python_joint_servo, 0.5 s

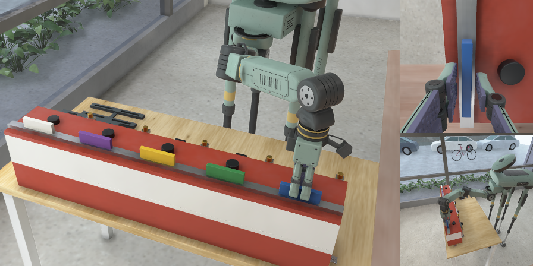R joints -13 112 -92 48 -72 103 -39, 733 404 1008, 1 0 -100, -98 -21 -1, 23. Torso joints 606. Base. Camera 1514 627 1679, -69 -45 -56, -55 83 2
arm.servo_j([-0.228, 1.960, -1.604, 0.839, -1.259, 1.800, -0.689])
arm.gripper.move(0.023)
torso.move(0.606)
base.move(0.000, 0.000, 0.000)

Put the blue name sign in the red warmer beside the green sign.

arm.servo_j([-0.164, 2.032, -1.543, 0.974, -1.199, 1.840, -0.589])
arm.gripper.move(0.074)
